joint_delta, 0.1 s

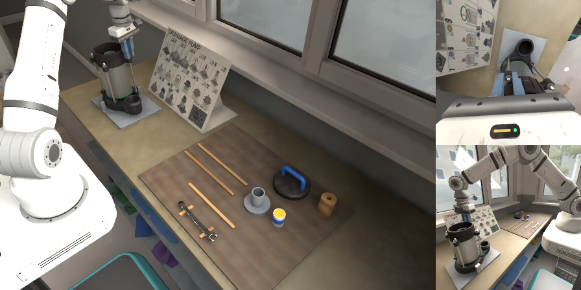R joints -42 43 74 0 62 114, 543 436 239, 0 1 -100, -95 -31 0, 17. Torso joints 563. Base. Camera 45 -650 809, 49 55 -68, 74 -67 -1

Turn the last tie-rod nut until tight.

R500503493496505242511 B500500500
